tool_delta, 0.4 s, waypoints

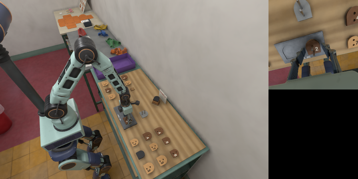R -83 938 584, 0 100 0, 44 0 -90, 71. Base. Camera 995, -2 73 68, 100 3 0

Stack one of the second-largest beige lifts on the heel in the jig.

R499518448500500500499
